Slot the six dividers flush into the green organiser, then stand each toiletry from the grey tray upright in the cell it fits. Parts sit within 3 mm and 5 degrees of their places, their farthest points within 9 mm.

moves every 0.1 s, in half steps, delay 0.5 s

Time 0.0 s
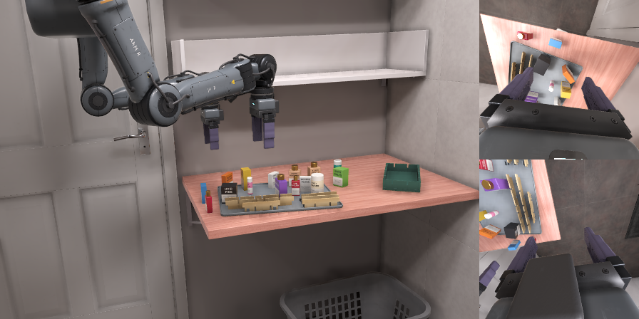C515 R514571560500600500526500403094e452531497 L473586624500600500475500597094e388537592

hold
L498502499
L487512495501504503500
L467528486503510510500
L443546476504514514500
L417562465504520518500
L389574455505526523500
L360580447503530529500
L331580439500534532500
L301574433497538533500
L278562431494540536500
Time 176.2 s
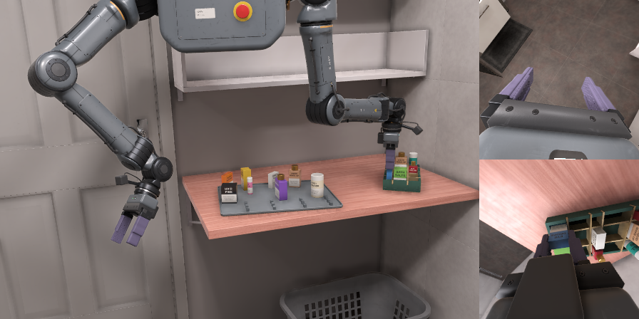C515 R633615633500600500536500593036e563549577 L418623515462574444438525575094e386513523

hold
hold
R500502500500500500510
hold
hold
hold
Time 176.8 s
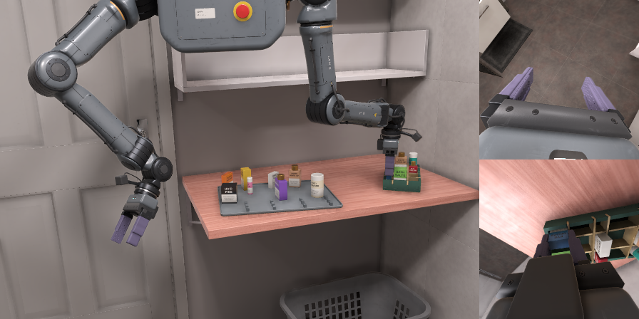C515 R632620633500600500536500593036e563549578 L418623515462574444438525575094e386513523

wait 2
R500488500
R500472500
R490456499500500500489
R471442498
R443450499
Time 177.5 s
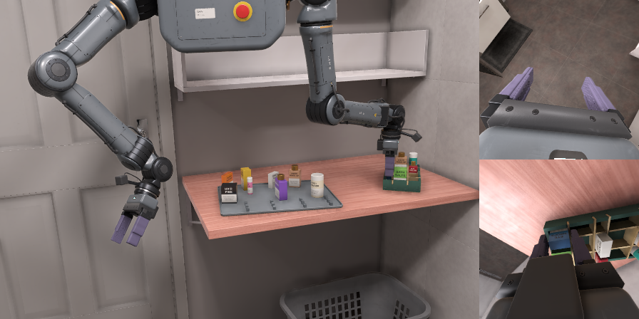C515 R632620633500600500536500593046e563549578 L418623515462574444438525575094e386513523

R416476498500498500500
R397494498
R391500496499498502500
R392500498499498502500e472496441
R392498498500496500500
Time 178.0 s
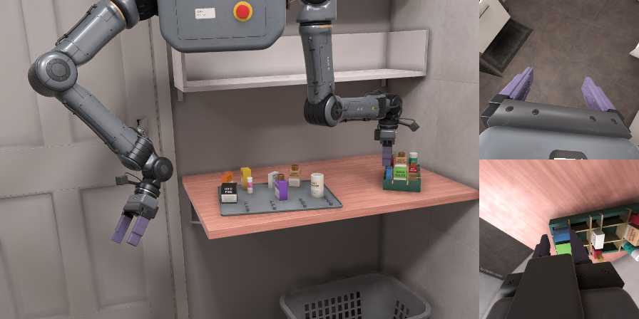C515 R628610633500600500536499593035e561550575 L418623515462574444438525575094e386513523

R393498497
R393498497499498502500
R392498498499498502500
R394498501
R394498499500498500500
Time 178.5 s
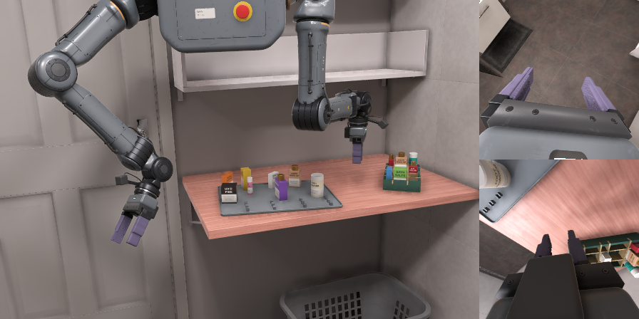C515 R600608633500600500534500594035e550550560 L418623515462574444438525575094e386513523

R394498499500496500500
R394498499
R394498501501498503500
R394498501501498503500
R392496500
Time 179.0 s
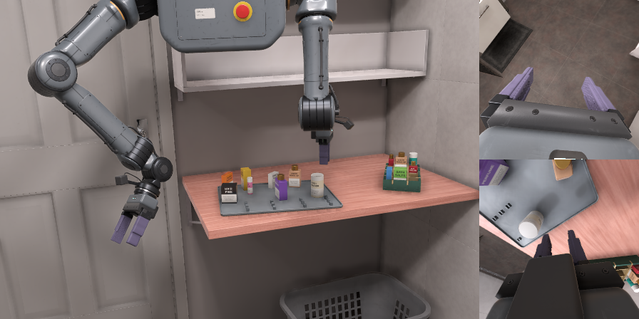C515 R570607632500600500532500595035e551547545 L418623515462574444438525575094e386513523

R394498501500496500500
R394498501
R394496501e504510561
R398496500499498502500e489510562
R415502502
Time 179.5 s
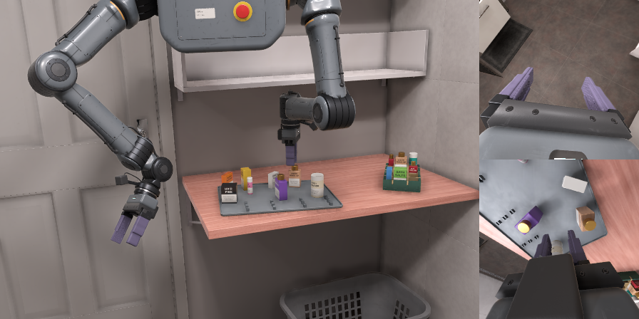C515 R540606631500600500530500595035e562547544 L418623515462574444438525575094e386513523

R439512500
R464516500
R485516501
R497510501
hold
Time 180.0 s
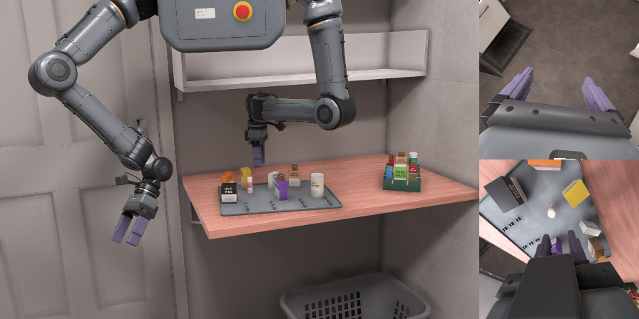C515 R512606631500600500527500596035e566549559 L418623515462574444438525575094e386513523

hold
hold
R500518500
R500536500
R500544500
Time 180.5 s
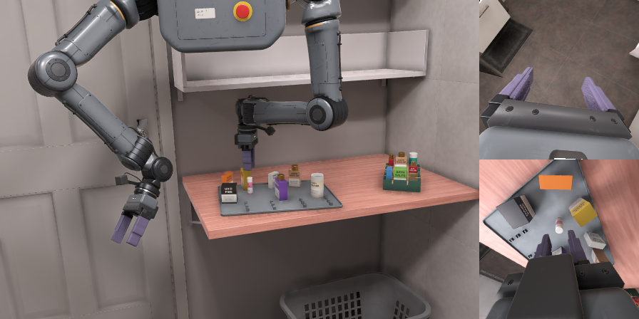C515 R505609630500600500527500596035e561550562 L418623515462574444438525575094e386513523

R499544502
R500540500
R500532500
R500518500
hold
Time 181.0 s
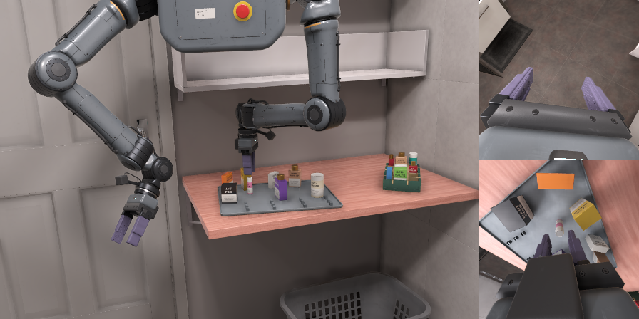C515 R505615630500600500527500596035e559550561 L418623515462574444438525575094e386513523

hold
R502500501500500500481
hold
hold
hold
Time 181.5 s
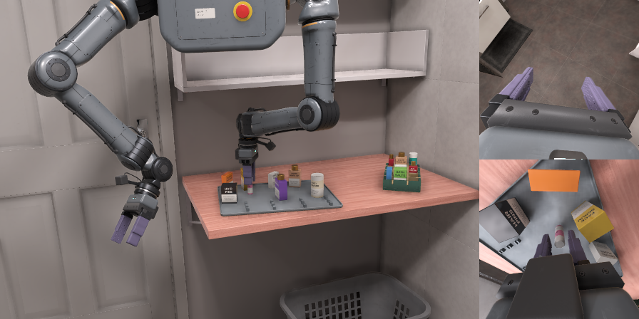C515 R505623631500600500527500596035e554550559 L418623515462574444438525575094e386513523

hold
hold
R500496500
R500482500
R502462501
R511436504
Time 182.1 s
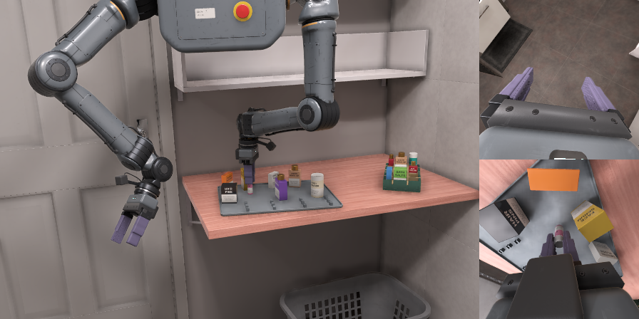C515 R505623631500600500527500596018e554550559 L418623515462574444438525575094e386513523

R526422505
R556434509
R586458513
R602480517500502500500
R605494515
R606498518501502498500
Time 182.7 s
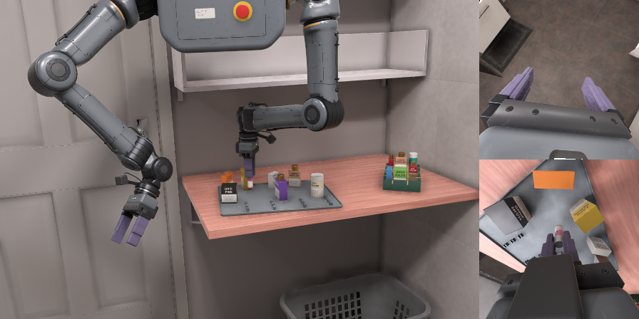C515 R506614631500600500527500596018e559550560 L418623515462574444438525575094e386513523

R606498518499502497500e489498483
R608498519498502499500e482500492
R606498518500502500500
R606498518501504498500
R606496518
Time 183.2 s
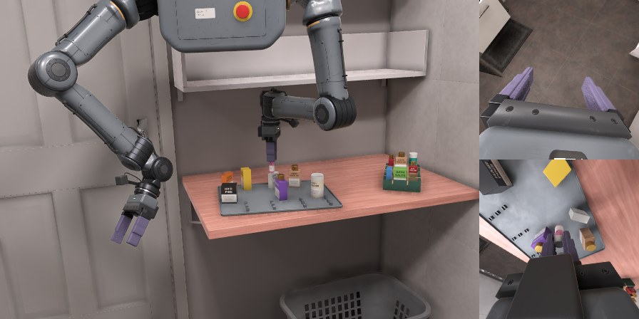C515 R528604635499600500528500596018e564548553 L418623515463574444438525575094e386513522

R607496521
R606498518500502500500
R606498518
R606496518501502498500
R606496518501502498500
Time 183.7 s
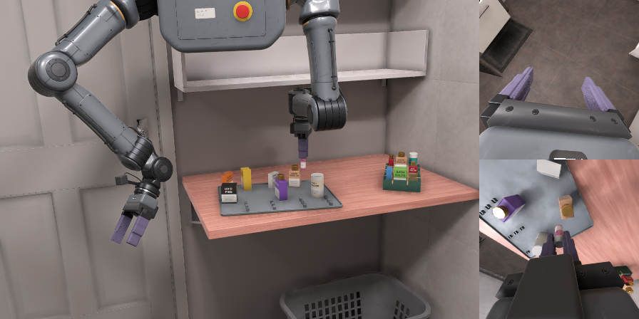C515 R558603639500600500531500595018e558549551 L418623515462574444438525575094e386513523

R606496518501502498500
R605496520501502498500
R605496520
R606496518500502500500
R606496518
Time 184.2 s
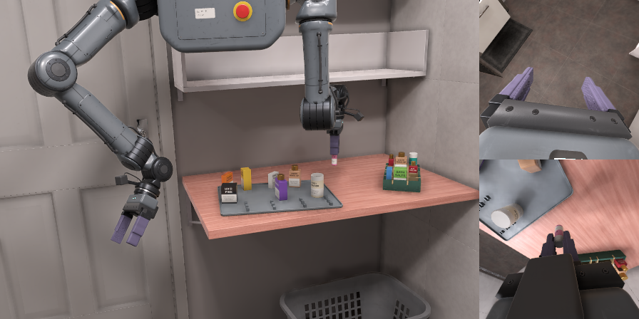C515 R587602645499600500532500595018e554550561 L418623515462574444438525575094e386513523

R604496517501502498500
R596498517501502498500
R572506512
R546514508
R520516503
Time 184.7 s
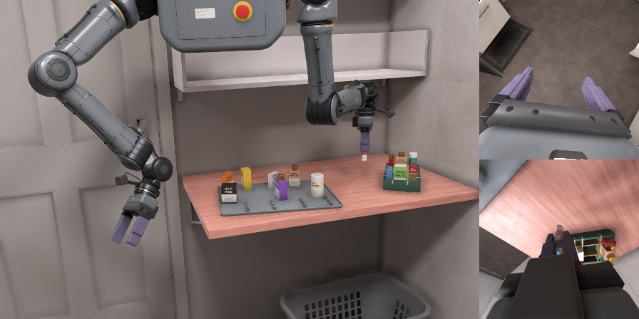C515 R617601650499600500534500594018e562549578 L418623515463574444438525575094e386513523

R508512501
R502508501
hold
hold
hold
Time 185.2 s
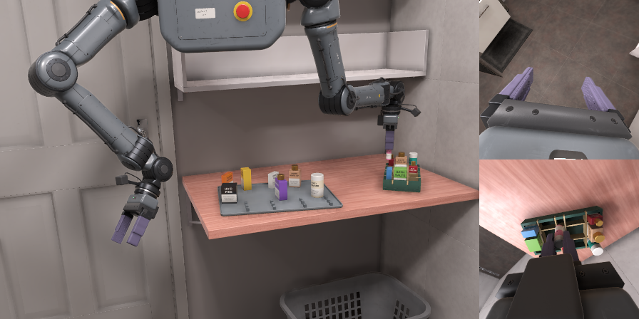C515 R639602653499600500535500594018e575545590 L419623515463574444438525575094e386513523

R499512497
R499524497
R499536497
R500542500
R499540502
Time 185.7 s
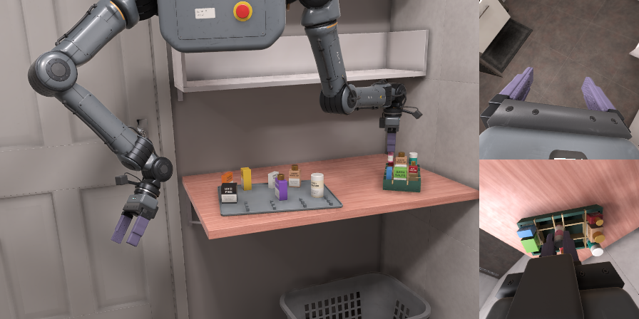C515 R640604654500600500535500594018e575544591 L418623515462574444438525575094e386513523

R499532502e499496515
R502526501
R500526500
R501524498
R500518500
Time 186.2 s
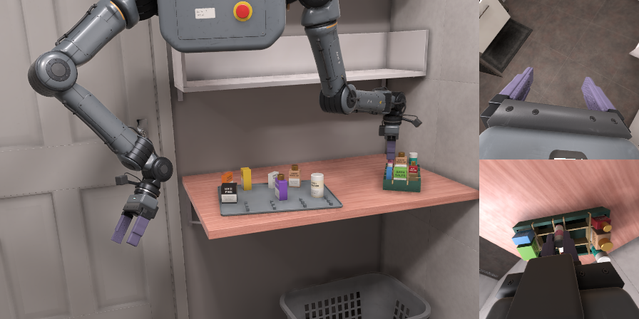C515 R640613653500600500535500594018e575544591 L418623515462574444438525575094e386513523

R499510502
hold
hold
R500502500500502500510
hold
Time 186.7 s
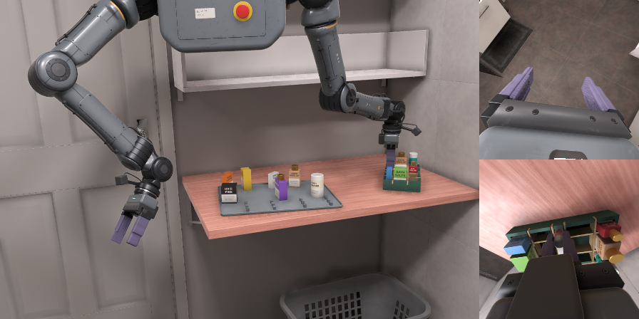C515 R640620653500600500535500594018e575543594 L418623515462574444438525575094e386513523

R500502500500500500500
hold
R500496500
R500482500
R500468500
R500448500
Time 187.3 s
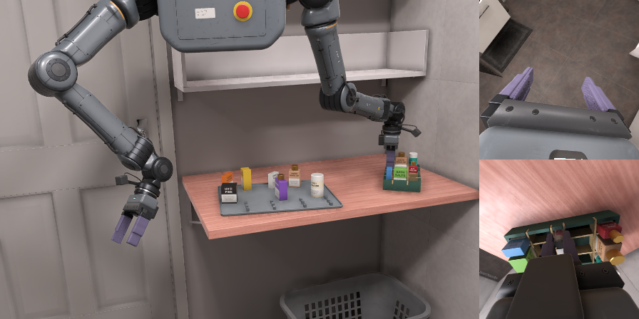C515 R640621653500600500536500593025e576543594 L418623515462574444438525575094e386513523

R500436500
R501444498
R501458498500500500531
R500474500
R500486500
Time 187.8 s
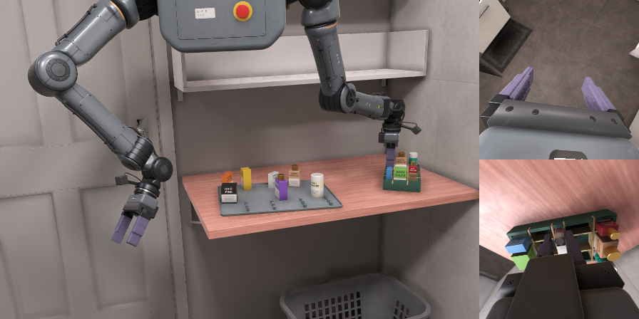C515 R640617653500600500535500594028e575543593 L418623515462574444438525575094e386513523

R500494500
hold
hold
hold
hold
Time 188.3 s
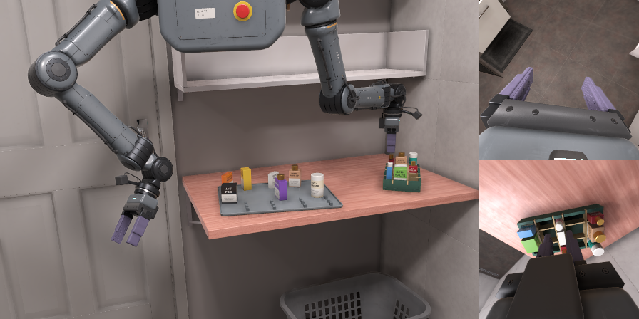C515 R640604653500600500535500594028e575544590 L418623515462574444438525575094e386513523

hold
R498500499
R489498500498502499500
R471498498495504496500
R446498496494508494500
R417498494494510492500
R390498493494510492500
R362502488495512496500
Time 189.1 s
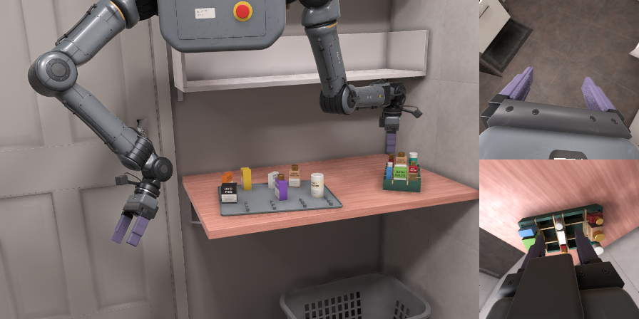C515 R640603653500600500535500594059e575544590 L418623515462574444438525575094e386513523

R338502479497512501500
R325498468500512506500
R323494459501512509500
R336490455500512513500
R359486455499512515500
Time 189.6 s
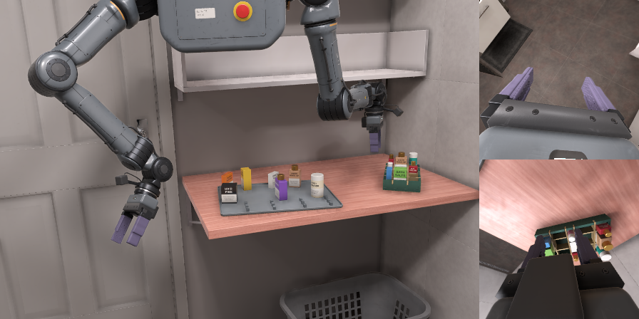C515 R622602652506600495542502591059e570548579 L418623515462574444438525575094e386513523

R394486463498508512500
R436490476497504508500
R476494490499502504500
R496498499
hold
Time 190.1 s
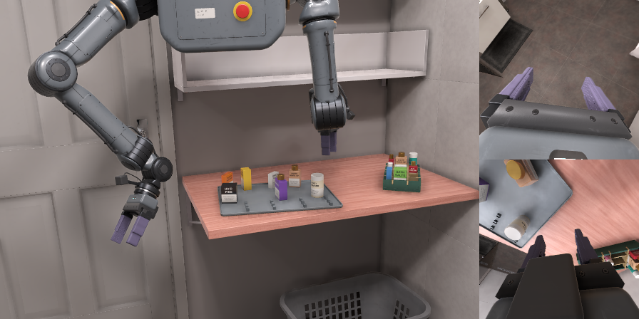C515 R576601643501600494552505585059e561550559 L418623515462574444438525575094e386513523

hold
hold
hold
R502500501
hold
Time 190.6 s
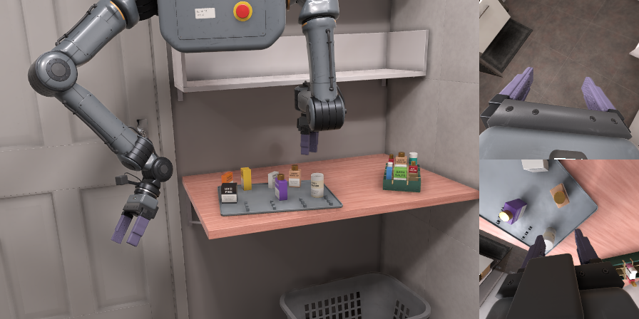C515 R560599637495600493555509583059e558549552 L418623515462574444438525575094e386513523

R502500501
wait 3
R496500501
R477502505500496500500
R452504509500490500500e492502504
R425506510499486497500e492502506
R398506507499482496500e497502509
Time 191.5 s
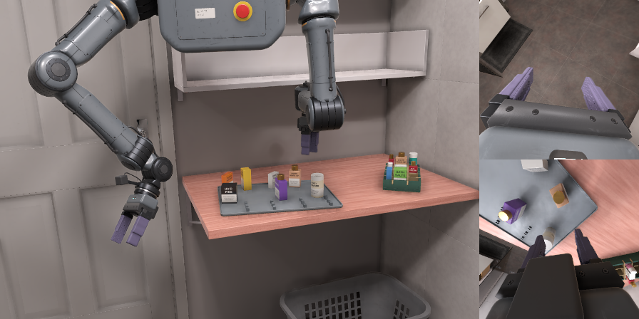C515 R560599637494600493555509583059e557549553 L418623515462574444438525575094e386513523

R379506500501478496500e499502510
R364506489503476497500e497502509
R355506473505474498500e497500509
R355508456507474498500e495500507
R362508439506474500500e496502505
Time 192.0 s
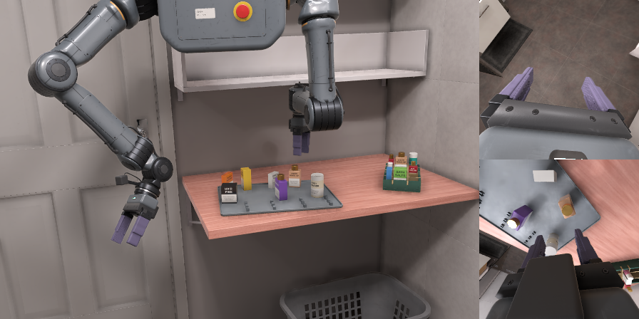C515 R550600639496600492550509586059e557549554 L418623515462574444438525575094e386513523

R380506431506474502500e497502503
R400504427503476503500e497500501
R423504431502482505500e498500499
R445504445501488503500e497500497
R468502463499492502500e496500499
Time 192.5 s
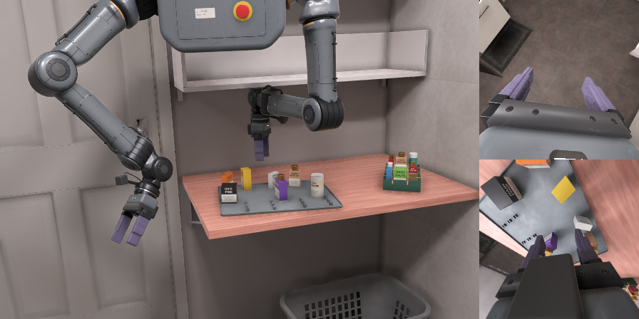C515 R513602634502600496529503596059e557550557 L418623515462574444438525575094e386513523

R484500484499496502500e497500497
Re497500497
hold
hold
R500516500
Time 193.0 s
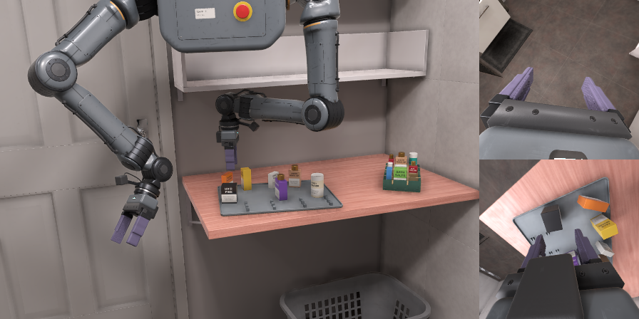C515 R489603615501600500510500599059e557550559 L418623515462574444438525575094e386513523

R500532500
R500538500
R500536500
R500528500
R500516500
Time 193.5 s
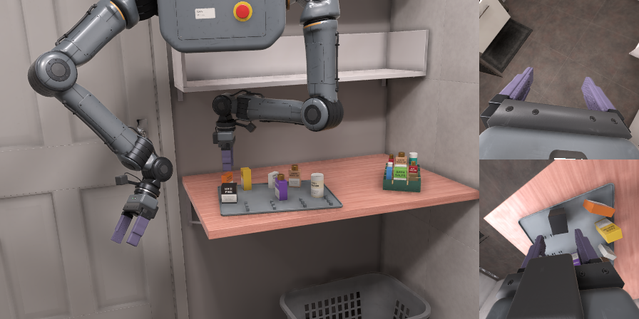C515 R487603613500600500508500600059e557550559 L418623515462574444438525575094e386513523

R500506500
hold
hold
R500500500
R500502500
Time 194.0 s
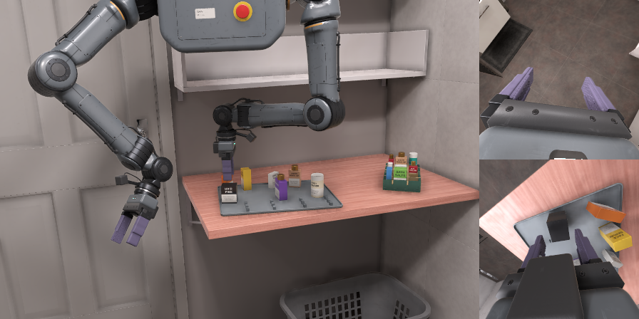C515 R487612613500600500509500600059e559550562 L418623515462574444438525575094e386513523

R500514500
R500526500499498502500
R502532501
R500534500
R500532500
R500526500
R500514500
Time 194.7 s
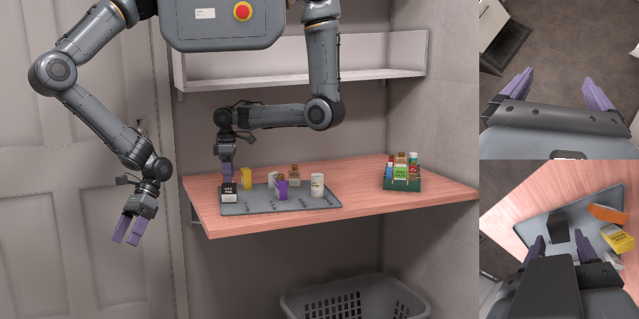C515 R486614613500600500509500600059e559550563 L418623515462574444438525575094e386513523

hold
hold
R500500500500500500497
hold
hold
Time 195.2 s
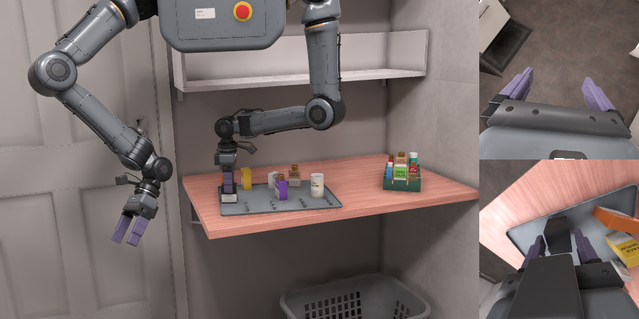C515 R487623613499600499508501600059e560550566 L418623515462574444438525575094e386513523

R500500500500500500496
hold
R500500500500500500497
hold
R500500500500500500497
hold
R500500500500500500497
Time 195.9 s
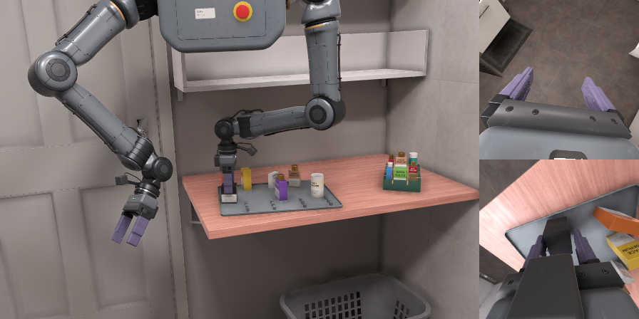C515 R487623613499600500508501600055e561550566 L418623515462574444438525575094e386513523

hold
R500500500500500500497
hold
R500500500500500500497
hold
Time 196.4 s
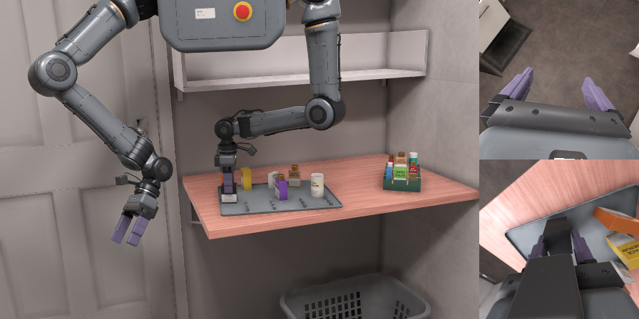C515 R487623613499600500508501600046e561550566 L418623515462574444438525575094e386513523

hold
R500496500
R500482500
R500462500
R501436498
R506414502502502501500
R523408506502510501500
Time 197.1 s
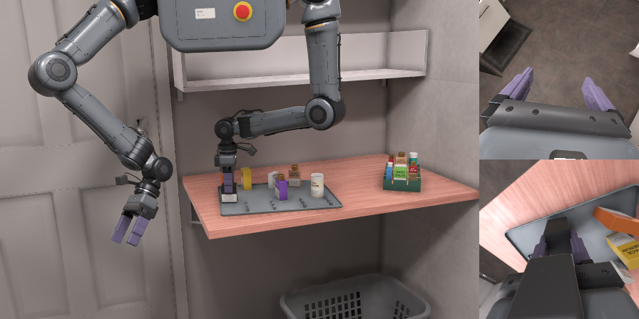C515 R487623613499600500508500600042e561550567 L418623515462574444438525575094e386513523

R544414513501518503500
R569440520501524503500
R589466525501530503500
R600488529500534500500
R603498527498534495500
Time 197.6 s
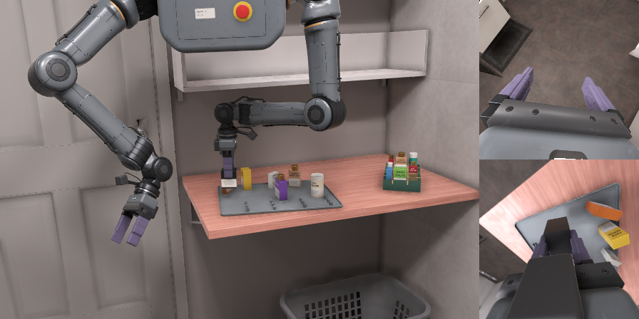C515 R488607614499600500509500600042e559550560 L418623515462574444438525575094e386513523

R602502529498534495500
R602504529497534497500
R602504529499532497500
R602504529501532498500
R604502530501534498500
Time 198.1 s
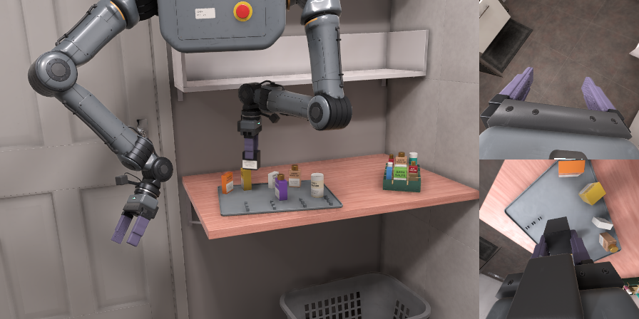C515 R510595620497600501535500594042e559547545 L418623515463574444438525575094e386513522

R600502529500534500500
R601504531500534500500
R601504531501534498500
R601502531501532498500
R601502531500532500500
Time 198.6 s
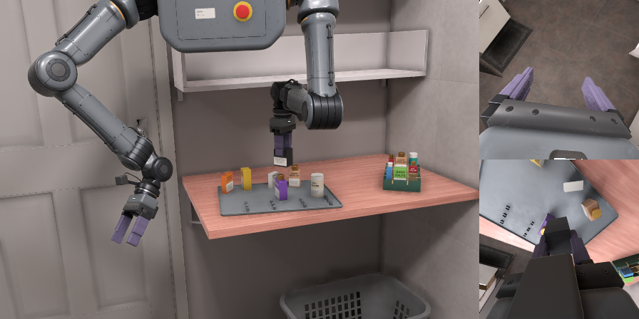C515 R538596628499600500562501578042e553545539 L418623515462574444438525575094e386513523

R601504533500534500500
R603502534501534498500
R603502532501534498500
R601502531501532498500
R601502531501532498500
